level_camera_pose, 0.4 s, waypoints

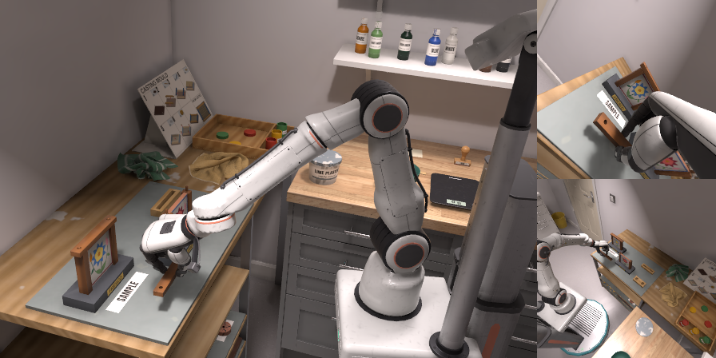R -204 884 1099, 5 93 36, -98 -3 22, 12, tips 21 40 177, 22 83 179, 9 64 90, -14 60 80, -31 59 73. Base. Camera 981, 3 48 87, 100 -6 0
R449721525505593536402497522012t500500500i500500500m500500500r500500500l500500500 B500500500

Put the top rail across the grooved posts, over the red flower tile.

R454706542505593537402496521000t501514497i502487496r500501500l501499500
